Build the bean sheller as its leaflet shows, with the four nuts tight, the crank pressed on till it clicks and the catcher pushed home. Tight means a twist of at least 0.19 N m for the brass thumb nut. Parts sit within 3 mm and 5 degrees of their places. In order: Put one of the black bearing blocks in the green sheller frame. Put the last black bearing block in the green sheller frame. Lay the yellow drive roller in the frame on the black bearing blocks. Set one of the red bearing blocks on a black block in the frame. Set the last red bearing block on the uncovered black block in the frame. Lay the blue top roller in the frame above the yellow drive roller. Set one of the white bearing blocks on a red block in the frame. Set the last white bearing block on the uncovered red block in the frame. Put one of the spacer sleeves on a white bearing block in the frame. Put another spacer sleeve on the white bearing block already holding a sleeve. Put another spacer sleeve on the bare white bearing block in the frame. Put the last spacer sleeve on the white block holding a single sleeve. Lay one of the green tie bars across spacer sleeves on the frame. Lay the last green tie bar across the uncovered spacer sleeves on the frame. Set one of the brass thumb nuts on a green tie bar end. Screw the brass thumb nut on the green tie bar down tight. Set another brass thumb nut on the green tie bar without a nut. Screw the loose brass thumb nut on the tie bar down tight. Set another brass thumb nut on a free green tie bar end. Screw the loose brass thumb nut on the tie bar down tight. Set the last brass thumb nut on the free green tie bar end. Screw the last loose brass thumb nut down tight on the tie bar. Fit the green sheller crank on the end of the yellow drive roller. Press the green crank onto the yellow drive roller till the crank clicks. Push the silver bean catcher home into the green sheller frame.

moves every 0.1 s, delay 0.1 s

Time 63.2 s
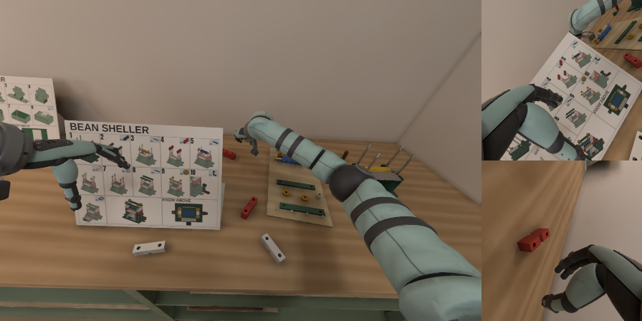C539 R510593402532578555413501549036t513515605i520564606m505564606e570565316 L437557304503600508473509404081t513511603i521411604m505410605e374541239

hold
hold
hold
hold
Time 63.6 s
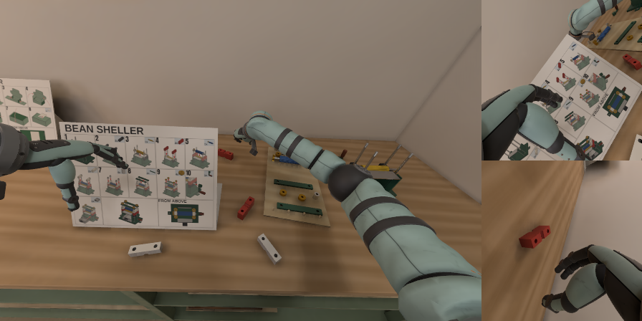C539 R508593402531578555413500549036t513515605i520564606m505564606e566565315 L436556304502600508473508404081t513511603i521411604m505410605e371541238

hold
hold
hold
R486501496t500497500i500504500m500504500
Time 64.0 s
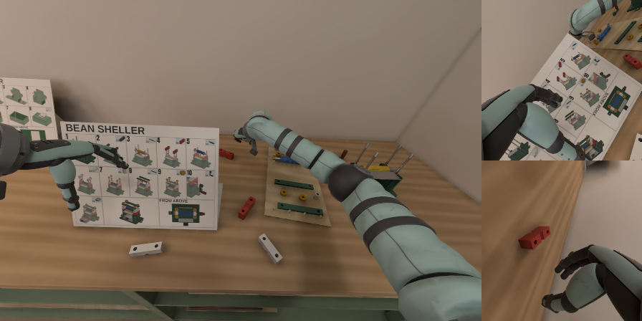C539 R509593402531578555413500549036t513515605i520564606m505564606e566565315 L436557304503600508473508404081t513511603i521411604m505410605e371541238

R470506493t500491500i500509500m500509500
R459512492t500486500i500514500m500514500
R455516491t500482500i500517500m500517500
R459516491t500482498i500516499m500518499
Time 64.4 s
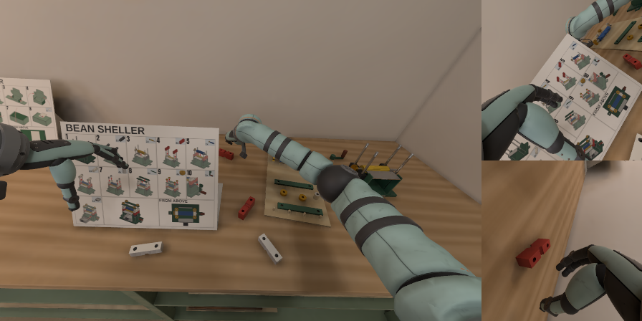C539 R497597400531578554413500549051t513508605i520572606m505572606e558567316 L436557304503600508473508404081t513511603i521411604m505410605e371541238

R468514492i500511498
R483507494
hold
hold
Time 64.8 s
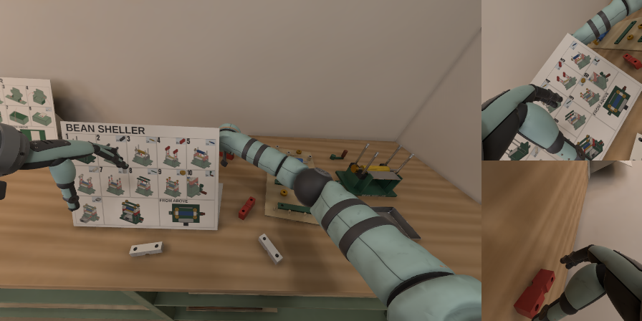C539 R484603397531578555413500549080t513491604i520587605m505589605e546568315 L436557304503600508473508404081t513511603i521411604m505410605e372541238

hold
R501499499i500504499
hold
hold
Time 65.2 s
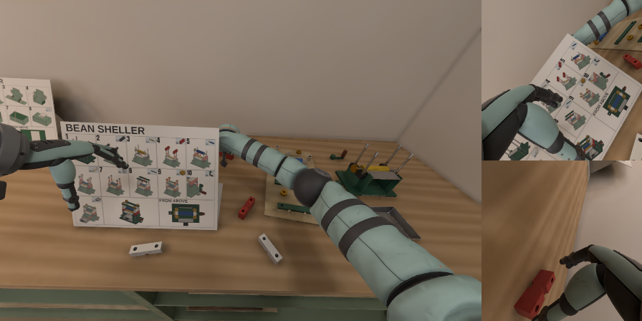C539 R483603397531578555413500549080t513490603i520586605m505589605e546569315 L436557304503600508473508404081t513511603i521411604m505410605e371541238

hold
hold
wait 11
R504507505
R508516511
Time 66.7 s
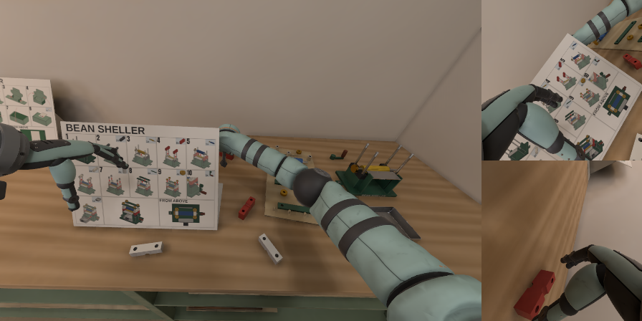C539 R483603397531578555413500549080t513490603i520588605m505589605e546569315 L436557304503600508473508404081t513511603i521411604m505410605e372541238

R508517512
R507513510
R505507504
hold
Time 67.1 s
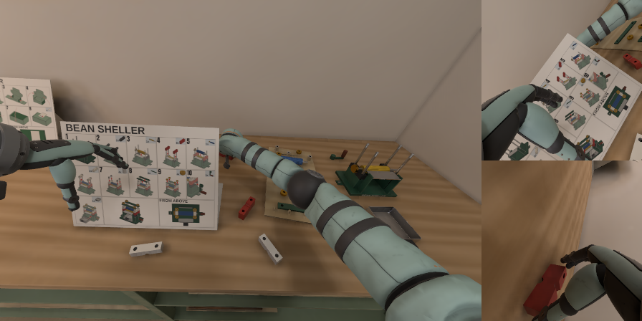C539 R486610403531578555413500549080t513490603i520588605m505589605e541569313 L436557304503600508473508404081t513511603i521411604m505410605e372541238

hold
hold
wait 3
R500498498
hold
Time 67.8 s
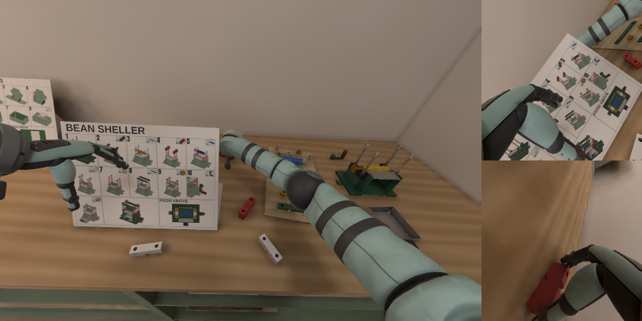C539 R486611403531578555413500549080t513490603i520588605m505589605e541570313 L436557304503600508473508404081t513511603i521411604m505410605e372541238

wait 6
R502498498
hold
hold
hold
hold
Rt500509501i500496501m500495500
Ri500495501m500494500
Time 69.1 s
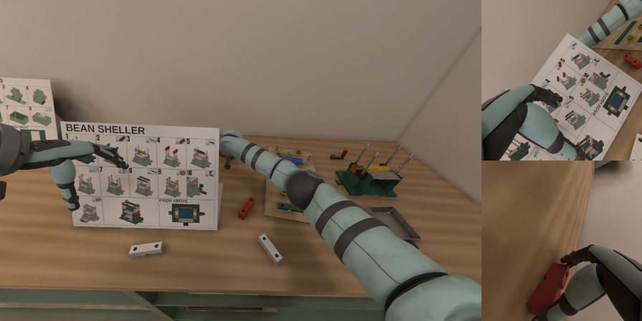C539 R486611403531578555413500549080t513490603i520588605m505589605e541570313 L436557304503600508473508404081t513511603i521411604m505410605e372541238

Rt500508501i500495501m500494501
Rt500501500i500503499m500494500
Rt500501500m500499500
Rt500509501i500503499m500496500
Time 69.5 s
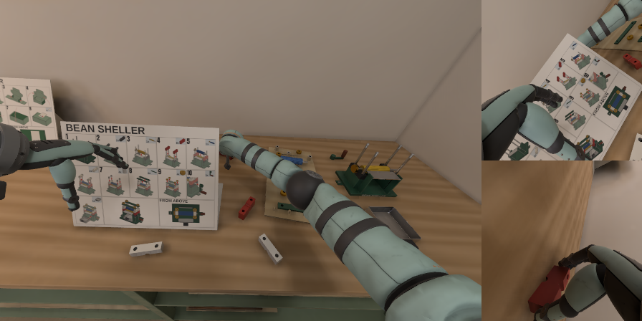C539 R486611403531578555413500549073t513497604i520582607m505583605e541570313 L436557304503600508473508404081t513511603i521411604m505410605e372541238

Rt500519501i500497501m500494501
Rt500524500i500493501m500489500
R503495498m500487500
R506487499m500484500
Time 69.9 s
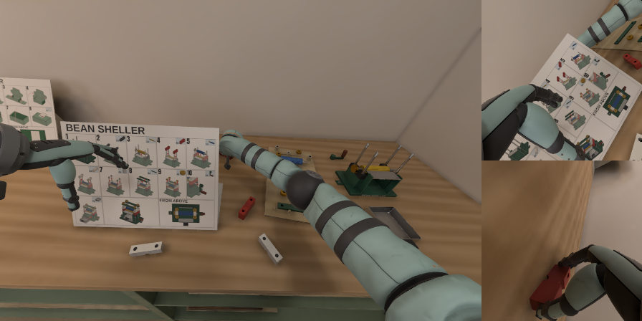C539 R486611403531578555413500549066t513503605i520578607m505586605e541570313 L436557304503600508473508404081t513511603i521411604m505410605e372541238

R513478501m501482499
R526470503
R535465503
R538462501500503501500
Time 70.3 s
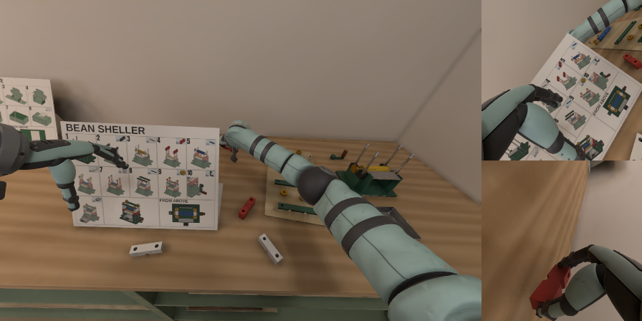C539 R494601404531578555413500549065t514503605i520577607m505586605e548567315 L436557304503600508473508404081t513511603i521411604m505410605e372541238

R537460498500506500500e530484503
R534458493500509500500
R532456490500511500500
R533457489500513500500
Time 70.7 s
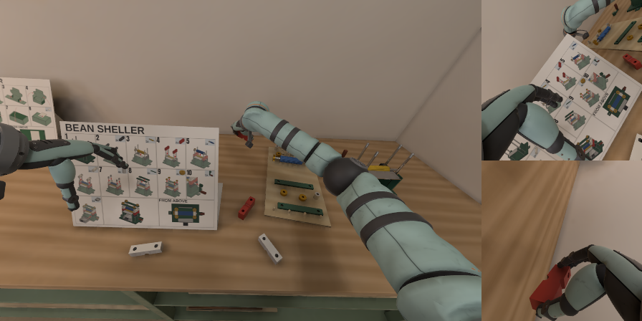C539 R509584403536578552418500558065t514503605i520577607m505586605e563561316 L436556304503600508473508404081t513511603i521411604m505410605e371541238

R535460487500514500500
R538464486500514500500
R542470485500514500500
R546477484499514500500
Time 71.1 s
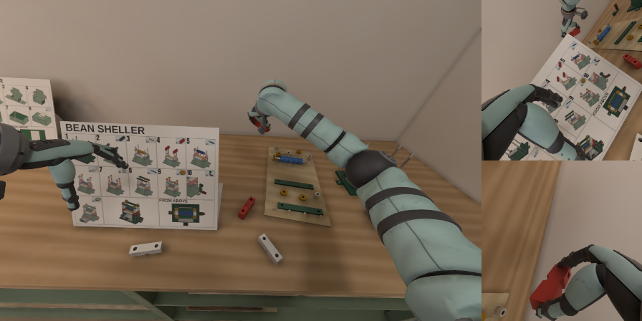C539 R525568397545578544431499573065t514503605i520577607m505586605e573555316 L436556304503600508473508404081t513511603i521411604m505410605e371541238

R548484483499514500500
R550490483500513500500
R551495482500513500500e532495486
R550497482500513500500e532493484
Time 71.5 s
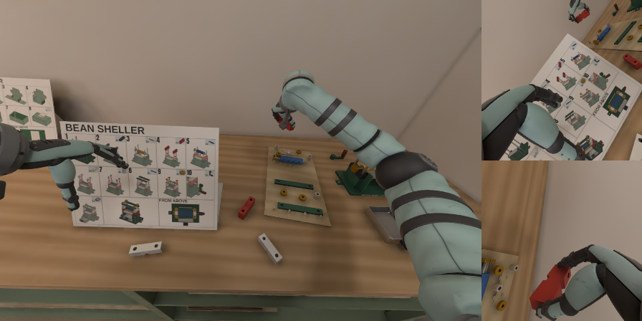C539 R546563390553578534446499584065t514503605i520577607m505586605e587552311 L436556304503600508473508404081t513511603i521411604m505410605e371541238

R550497482499513500500
R551497483499513500500
R551496483500513500500
R550496482500513500500
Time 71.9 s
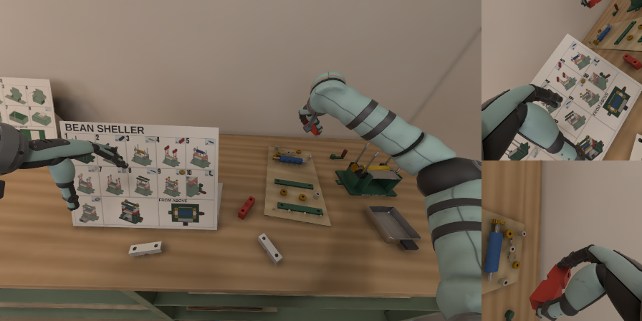C539 R569562382558578523463499593065t514503605i520577607m505586605e601549303 L436556304503600508473508404081t513511603i521411604m505410605e371541238

R550496482499513500500
R550496482499513499500
R550497483500513499500t498519499m501482500
R550496483500513500500
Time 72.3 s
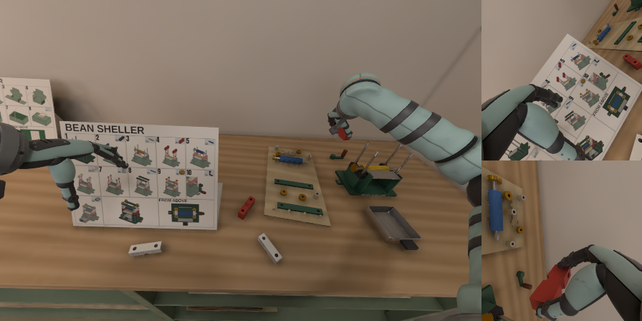C539 R591561374562578511482500598065t514503605i520577607m505586605e612545292 L436556304503600508473508404081t513511603i521411604m505410605e371541238

R548496483500512500500
R544497484500511500500
R536498486500509500500
R520501492500505500500
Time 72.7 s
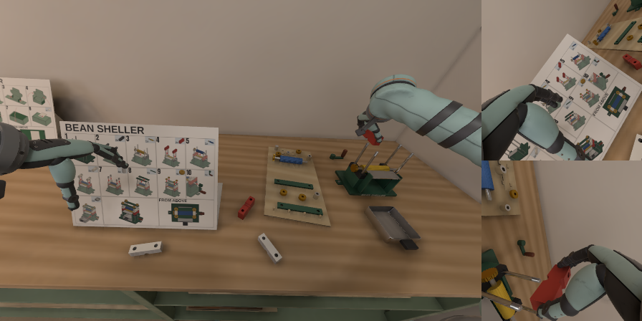C539 R611560367563578501499500600065t513503605i520577607m506586605e620539281 L436556304503600508473508404081t513511603i521411604m505410605e371541238

R507502497
R501501499500501499500
hold
hold
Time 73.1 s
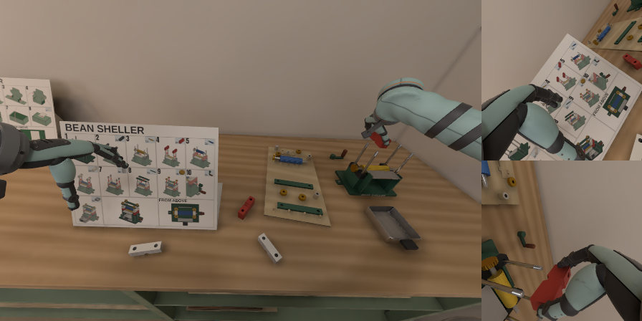C539 R615562366563578499503500600065t513503605i520577607m506586605e621537278 L436556304503600508473508404081t513511603i521411604m505410605e371541238

Rt500518499i499499500
hold
R499498498
R498498499
hold
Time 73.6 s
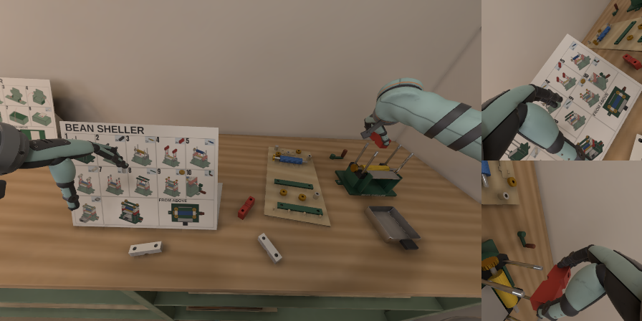C539 R615562366563578499503500600065t513503605i520577607m506586605e621537279 L436556304502600508473508404081t513511603i521411604m505410605e371541238

hold
hold
R499498497500497501500
R499498496500495503500t501518499m500482500
R499498495500495503500
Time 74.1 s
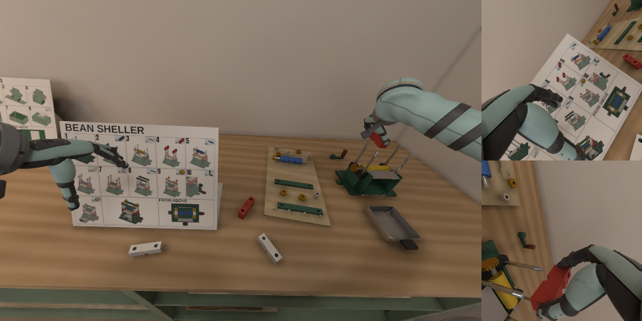C539 R614562366563578500501500600065t513503605i520577607m506586605e621537278 L436556304502600508473508404081t513511603i521411604m505410605e371541238

R498498495500495503500
R498499496500495503500
R499500497499495503500
R499504497
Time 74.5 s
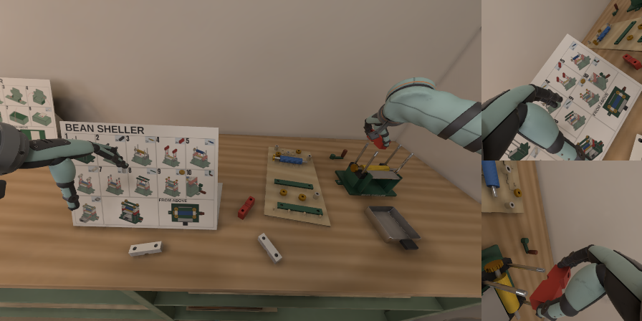C539 R613562365559581504493500600065t514503605i520577607m505586605e623534274 L436556304502600508473508404081t513511603i521411604m505410605e371541239

R500508498
R500509498
R499507499
R499503499
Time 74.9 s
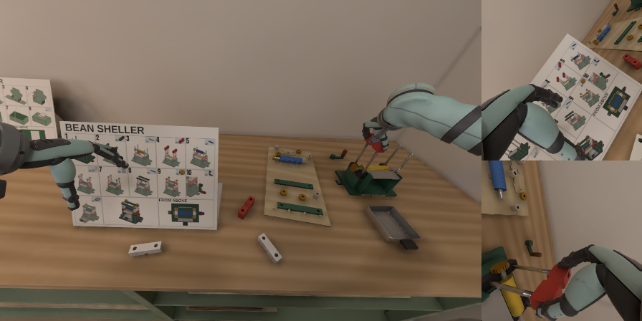C539 R613565365557582505491500600065t514503605i520577607m505586605e623534273 L436556304502600508473508404081t513511603i521411604m505410605e371541239

hold
hold
R500500498500499500500
R500503498
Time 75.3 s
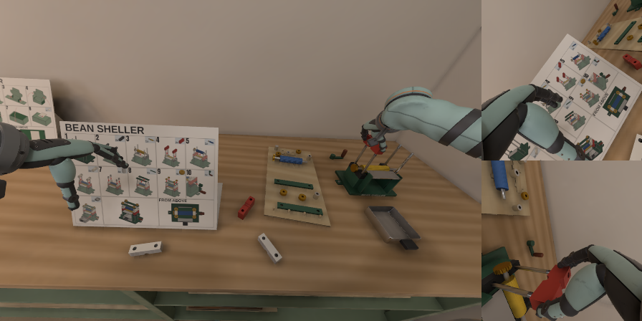C539 R613567365557582505490501600065t514503605i520577607m505586605e623534273 L436556304502600508473508404081t513511603i521411604m505410605e371541238

R500504498
R500505498
R500505499
R499504499
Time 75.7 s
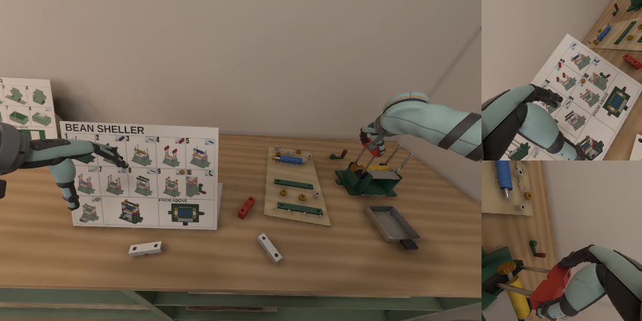C539 R614570365558582505490501599065t514503605i520577607m505586605e623534272 L436556304502600508473508404081t513511603i521411604m505410605e371541239

hold
R500499498t499518499i499500500m500481500
hold
hold
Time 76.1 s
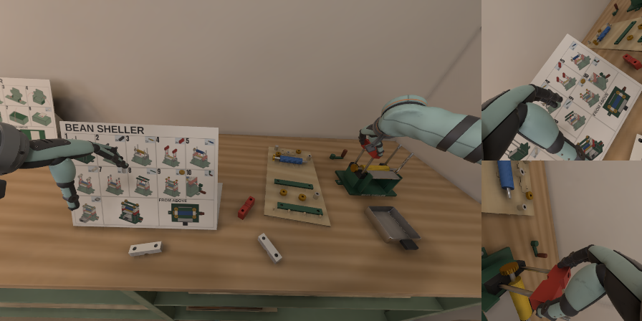C539 R613571365557582505490501599065t514503605i520577607m505586605e623534272 L436556304502600508473508404081t513511603i521411604m505410605e371541238

R499511499500500501500
R499523499
R499528499500499502500
R499528499
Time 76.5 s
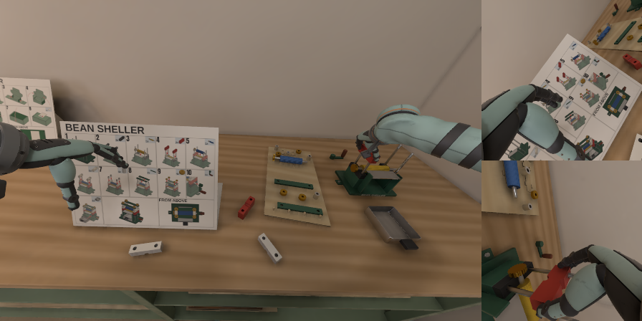C539 R613578365556582505489501599066t513503605i519577607m505586605e624535273 L436556304502600508473508404081t513511603i521411604m505410605e371541239

R499523498
R499517498
R499512499500500499500t498518499
R500509499500500498500
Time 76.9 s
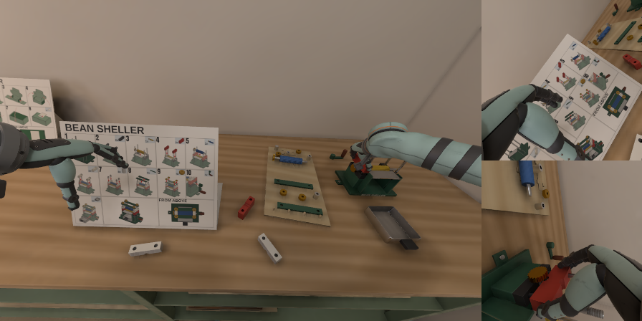C539 R613588365556583506489501599066t513503605i519577607m505586605e624538273 L436556304502600508473508404081t513511603i521411604m505410605e371541239

R500504499501500498500
hold
hold
hold
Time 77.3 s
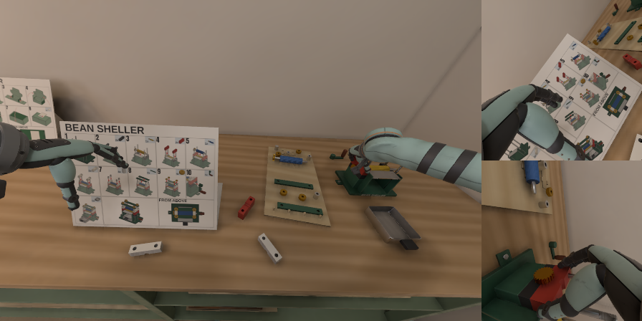C539 R613590365557582506489500599066t512503605i519577607m505586605e624540274 L436556304502600508473508404081t513511603i521411604m505410605e371541238

Rt499509500m501491500
Rt501500500m500499500
Rt500499500i500501500m500501500
Rt500499500i500502500m500501500
Rt499498500i500503500m500502500
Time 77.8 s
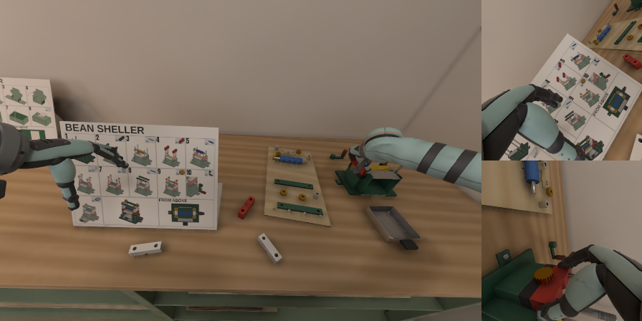C539 R613590365557582506489500599069t513501605i519577607m504587605e624540274 L436556304502600508473508404081t513511603i521411604m505410605e371541238

Rt500498500i500503500m500502500
Rt500489499i500506499
Ri500507498m501501500
Ri501506498
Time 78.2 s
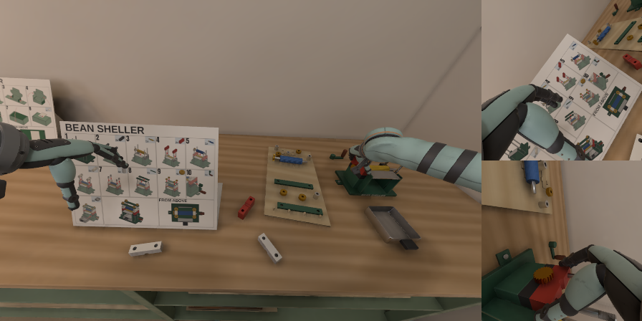C539 R613590365557582506489500599079t513494604i519582606m505589605e624540274 L436556304502600508473508404081t513511603i521411604m505410605e371541239

Ri501505498
hold
Ri500504499
Ri500504499
Ri500504499
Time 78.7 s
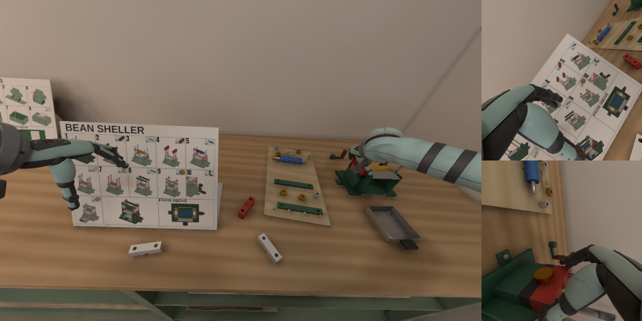C539 R613590365557582506489500599080t513489603i520586605m505589605e624540274 L436556304502600508473508404081t513511603i521411604m505410605e371541239

hold
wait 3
R496492498
R489482497
R487468497
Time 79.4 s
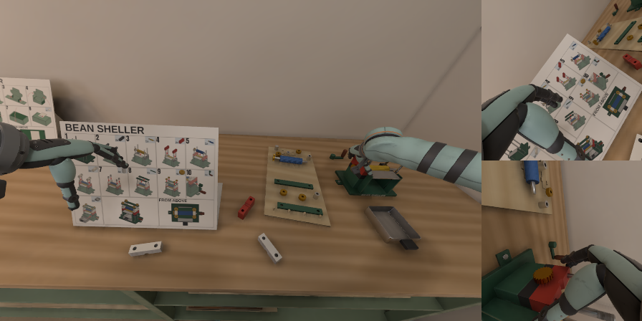C539 R613589365557582506489500599080t513489603i520588605m505589605e624540274 L436556304502600508473508404081t513511603i521411604m505410605e371541238

R491455498
R493450498500501501500
R490452497500502503500
R480464494500504507500
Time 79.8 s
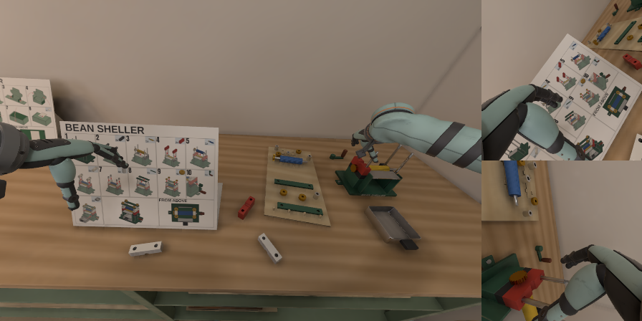C539 R609572364557582506489500599080t513489603i520588605m505589605e623536274 L436556304502600508473508404081t513511603i521411604m505410605e371541239

R466483491501506512500
R457496489502508515500
R454500488502509517500
R454500488501509517500
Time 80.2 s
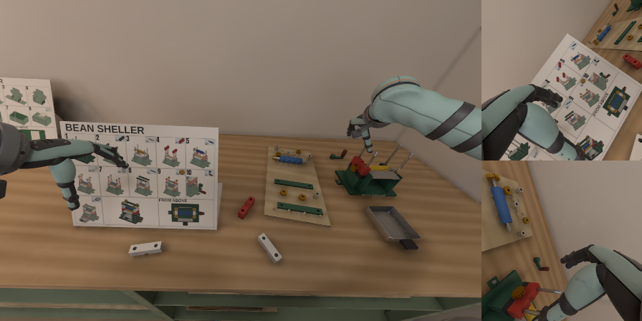C539 R595564361543590503498497600080t513489603i520588605m505589605e621537278 L436556304502600508473508404081t513511603i521411604m505410605e371541239

R454500488501509517500
R455500488502509517500
R455501488502508517500
R455503488502508517500
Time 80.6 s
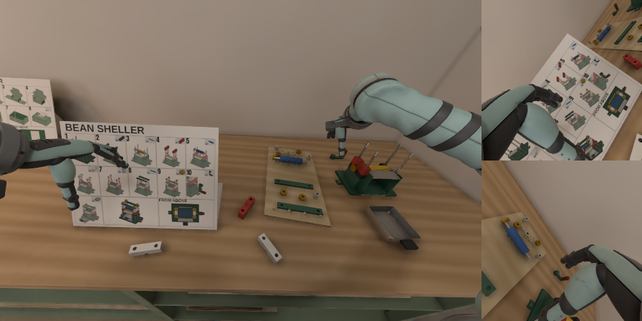C539 R574564356519598501513496599080t513489603i520588605m505589605e618539284 L436556304502600508473508404081t513511603i521411604m505410605e371541238

R456505488502509517500
R458509489502509517500
R461514489504509517500
R465521489505509517500
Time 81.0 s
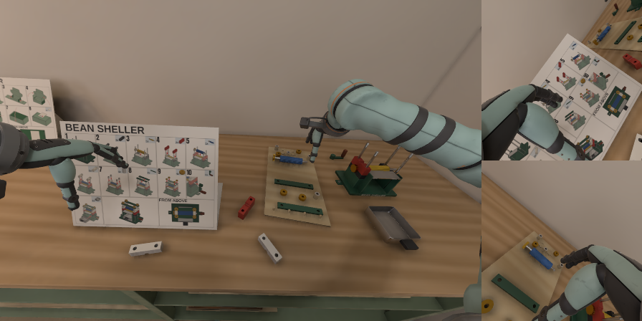C539 R554568352495600504526498596080t513489603i520588605m505589605e614541291 L436556304502600508473508404081t513511603i521411604m505410605e371541239

R468526490505508517500
R470531491505508516500
R471535491506509516500
R474534491506508515500
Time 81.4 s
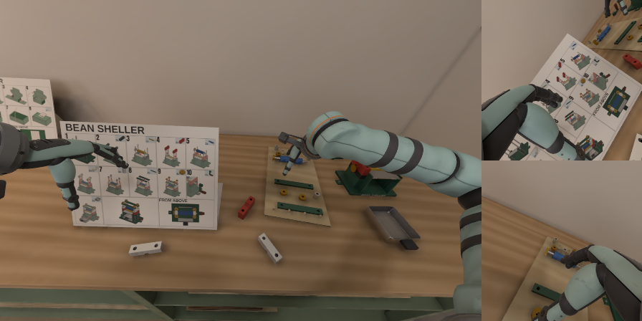C539 R538579348472595513539499592080t513489603i520588605m505589605e611549294 L436556304502600508473508404081t513511603i521411604m505410605e371541239

R478530492506507512500
R485520494504505508500
R494508497502502504500
hold
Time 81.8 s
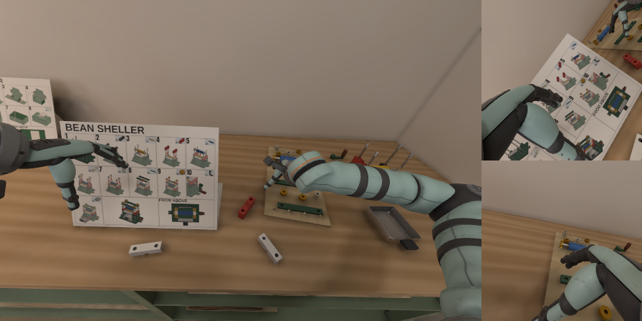C539 R528592346457587525549499587080t513489603i520588605m505589605e608561297 L436556304503600508473508404081t513511603i521411604m505410605e371541238

hold
hold
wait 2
R501499500
hold
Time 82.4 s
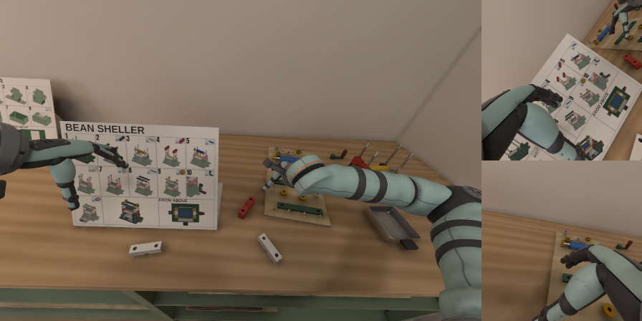C539 R528593346457587525549499587080t513489603i520588605m505589605e608561297 L436556304503600508473508404081t513511603i521411604m505410605e371541238

hold
hold
B497504500
B490514500
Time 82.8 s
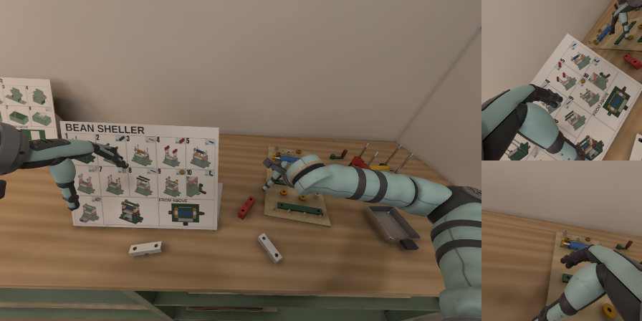C539 R528593346457587525549499587080t513489603i520588605m505589605e608561296 L436556304502600508473508404081t513511603i521411604m505410605e371541238

B481525499
B474533498
B473535498
B478529499
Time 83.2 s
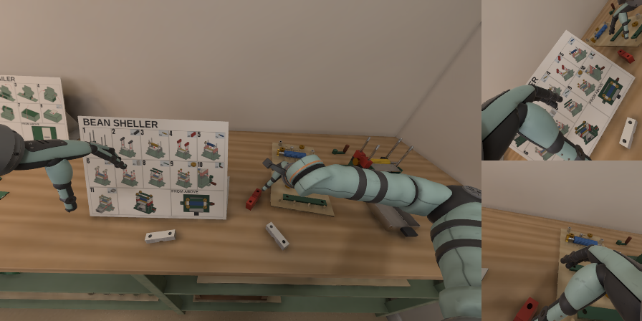C539 R528593345457587525549499587080t513489603i520588605m505589605e609561298 L436556303502600508473508404081t513511603i521411604m505410605e372541239

B488516500
hold
hold
hold
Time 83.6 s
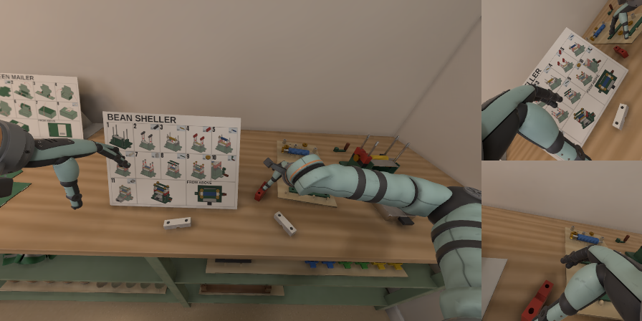C539 R529593347457587525549499587080t513489603i520588605m505589605e609562297 L437557305503600508473509404081t513511603i521411604m505410605e373541241

hold
hold
hold
hold
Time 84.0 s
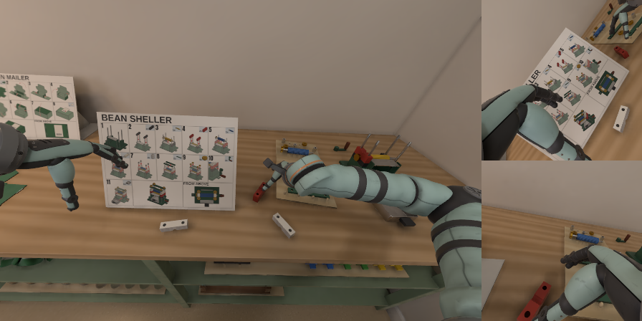C539 R528592346457587525549499587080t513489603i520588605m505589605e608561297 L436556304503600508473509404081t513511603i521411604m505410605e371541239

hold
hold
R501500499
R500506498
